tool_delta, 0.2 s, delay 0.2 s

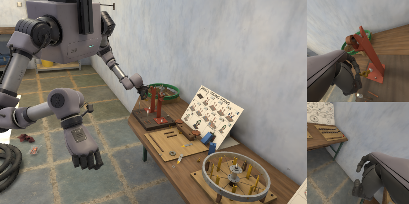R -172 509 581, 0 100 0, 68 0 -73, 10, tips 15 28 108, 22 64 110, 5 43 74, -11 40 66, -27 38 60. L -26 735 1608, 6 100 3, -31 5 -95, 0, tips 15 -39 108, 21 -52 109, 5 -45 63, -12 -43 56, -28 -39 51. Base. Camera 871, 3 42 90, 100 -6 0

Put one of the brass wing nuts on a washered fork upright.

R500500499500500500501t500500500i500500500m500500500r500500499l500500500 L498441558500503527501t502494496i500507496m500500500r500500500l500501501 B500500500
